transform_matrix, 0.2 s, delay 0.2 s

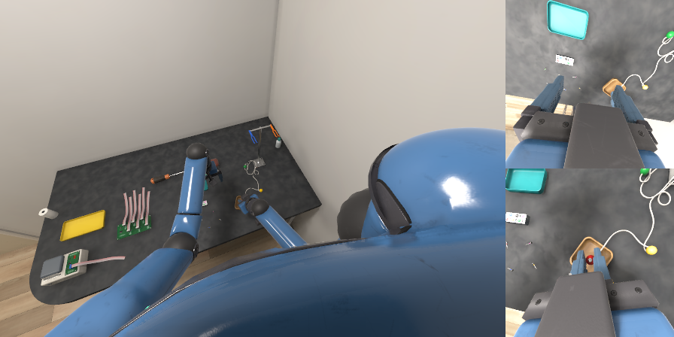R 438 -115 50, 58 16 -80, 27 -96 0, 18. L 532 5 181, 0 0 -100, 0 -100 0, 94. Camera 94 -27 913, 50 -21 -84, -39 -92 0
right matrix: 0.768 0.267 0.582 0.438 0.214 -0.964 0.159 -0.115 0.603 0.002 -0.798 0.050; gripper: 0.018
left matrix: 1.000 0.000 0.000 0.532 0.000 -1.000 0.000 0.005 0.000 0.000 -1.000 0.181; gripper: 0.094

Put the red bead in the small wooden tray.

right matrix: 0.768 0.267 0.582 0.438 0.214 -0.964 0.159 -0.115 0.603 0.002 -0.797 0.031; gripper: 0.013
